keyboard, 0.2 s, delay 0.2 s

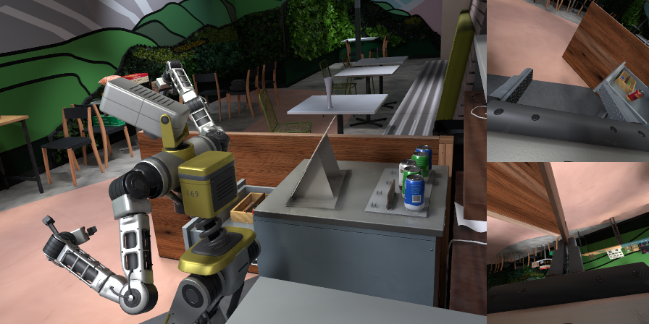R -430 317 2146, -45 70 55, -78 0 -63, 4. L -621 629 1307, -14 32 93, 94 -25 23, 110. Base. Camera 950, -3 31 95, 100 10 0

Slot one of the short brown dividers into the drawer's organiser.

R> x4 B 38 -2 -6.5
